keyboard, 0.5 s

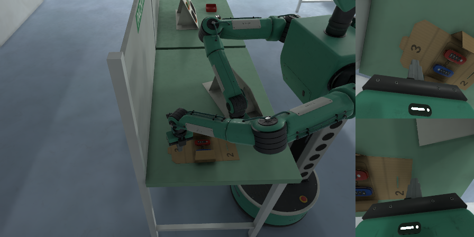R 279 930 786, 15 99 -3, 93 -13 33, 0. L -2 929 710, 1 100 4, 95 -2 32, 0. Base. Camera 980, -1 72 70, 100 1 0

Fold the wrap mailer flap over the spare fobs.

R> d14 f31 s21 i4 e12 l1 L> a10 f32 w21 k2 e13
